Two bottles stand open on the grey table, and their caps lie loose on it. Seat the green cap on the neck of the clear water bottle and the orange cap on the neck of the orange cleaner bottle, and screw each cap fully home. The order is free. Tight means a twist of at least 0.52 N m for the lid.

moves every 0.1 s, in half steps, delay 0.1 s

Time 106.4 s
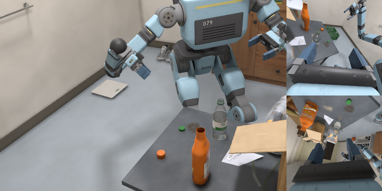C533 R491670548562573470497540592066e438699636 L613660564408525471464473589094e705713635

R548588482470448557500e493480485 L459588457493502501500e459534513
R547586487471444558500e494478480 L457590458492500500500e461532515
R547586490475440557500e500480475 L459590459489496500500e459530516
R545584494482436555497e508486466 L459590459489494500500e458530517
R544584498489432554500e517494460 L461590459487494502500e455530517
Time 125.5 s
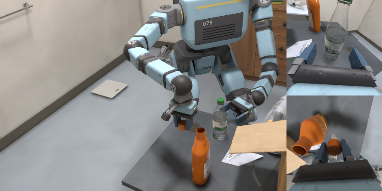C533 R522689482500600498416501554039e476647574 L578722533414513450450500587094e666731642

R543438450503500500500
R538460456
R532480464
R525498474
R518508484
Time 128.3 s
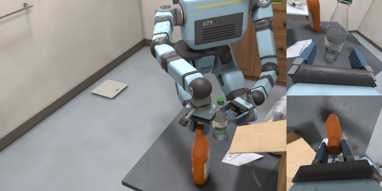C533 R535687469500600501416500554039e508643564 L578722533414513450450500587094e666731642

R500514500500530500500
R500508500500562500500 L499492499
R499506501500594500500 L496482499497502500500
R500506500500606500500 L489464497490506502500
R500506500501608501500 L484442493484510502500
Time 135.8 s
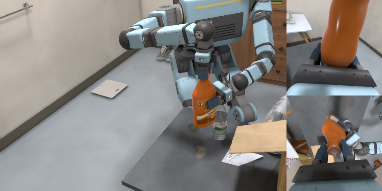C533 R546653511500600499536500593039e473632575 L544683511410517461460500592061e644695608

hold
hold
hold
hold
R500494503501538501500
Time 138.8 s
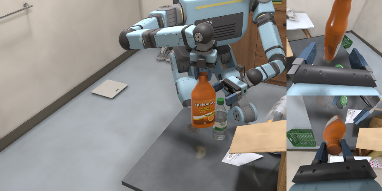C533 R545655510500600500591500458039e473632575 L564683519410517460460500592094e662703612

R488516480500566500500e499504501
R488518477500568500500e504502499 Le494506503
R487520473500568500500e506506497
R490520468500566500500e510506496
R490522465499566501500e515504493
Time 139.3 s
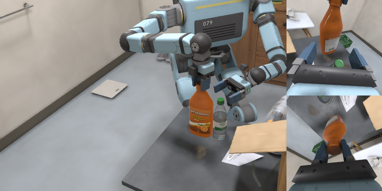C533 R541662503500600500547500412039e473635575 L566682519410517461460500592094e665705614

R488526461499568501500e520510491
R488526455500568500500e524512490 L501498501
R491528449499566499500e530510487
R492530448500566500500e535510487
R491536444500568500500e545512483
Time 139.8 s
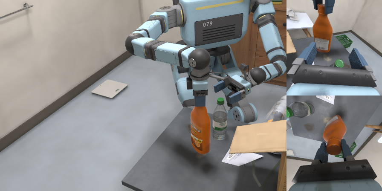C533 R538672490500600500483500401039e480637572 L566683520410517461460500592094e665706614

R491538438499568501500e554514482
R492540434499566501500e566516481
R494538435499562501500e578514478
R494534449499548501500e573510482
R495528465500532500500e562512491
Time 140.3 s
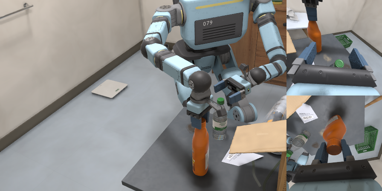C533 R536684473500600501428500430039e497642566 L566683520410517461460500592094e665705614

R497518480499518499500e535506493 L500498503
R500510494
R500500503499500501500
R500500503500500500527
hold
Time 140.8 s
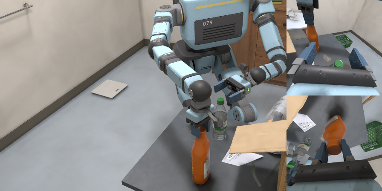C533 R535689469500600500421500439039e505644565 L566682520410517461460500592094e665705614

hold
hold
hold
hold
hold
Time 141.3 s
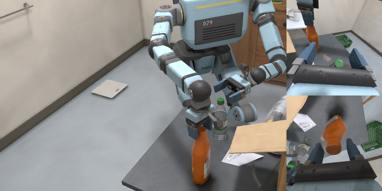C533 R535689469500600500420500439066e505644565 L566682520410517461460500592094e665705614

hold
hold
R500502497
hold
hold
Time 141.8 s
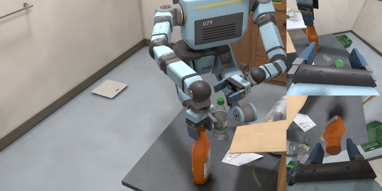C533 R535689469500600500420500439066e506644565 L566682520410517461460500592094e665705614

hold
R500484500500486500500
R500464500499472501500
R500448500493464501500
R496440499486462500500
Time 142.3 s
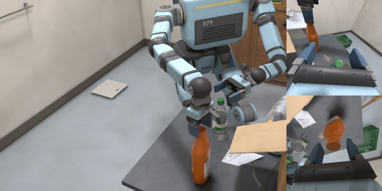C533 R535684469500600499430499429066e506642565 L566682520410517461460500592094e665705614

R491438497472470500500
R490436496459482499500
R489436494449492498500
R489438494445496496500
R490448496452498495500
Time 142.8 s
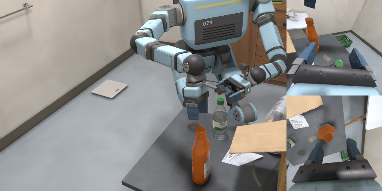C533 R533667468502593463445470422066e485636570 L566682520410517461460500592094e665705614

R491462497463500495500
R497480497479500496500
R500494500493500499500
hold
hold
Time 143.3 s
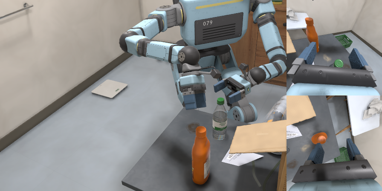C533 R531660467504582443445454430066e473636575 L566682520410517461460500592094e665705614

L513484510503492491500
L526468520508482483500
L539458532512474476500e551478491
R500500500 L547456540518468470500
L553458543524462470500
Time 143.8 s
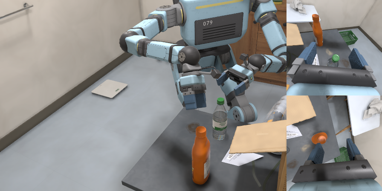C533 R531660467504582443445454430066e473636575 L573675525420533449446500584094e673702613

L556464543525460471500
L553472540525464474500
L544482535522470477500
L524492521514484486500
hold
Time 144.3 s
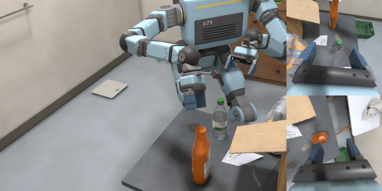C533 R532660467504582443445454430066e473636575 L586667536450561438422500563094e681694609

L500500500
hold
hold
hold
hold
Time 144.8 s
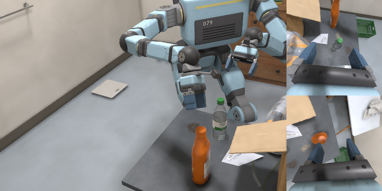C533 R531660467504582443445454430066e473636575 L587667536451562439422500563094e681693609

hold
hold
hold
hold
hold
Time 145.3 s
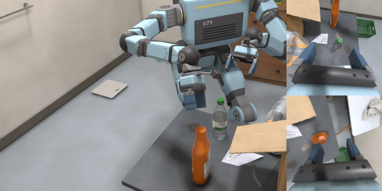C533 R531660467504582443445454430066e473636575 L587667536451562439422500563094e681693609

done
